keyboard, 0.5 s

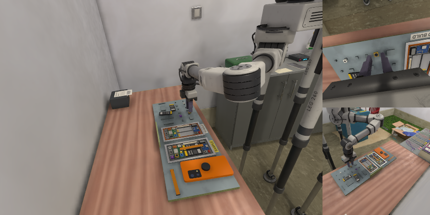R 99 496 762, 0 100 0, 19 0 -98, 26. Base. Camera 544, -6 53 85, 99 11 0

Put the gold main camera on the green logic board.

> d1 f11 q1
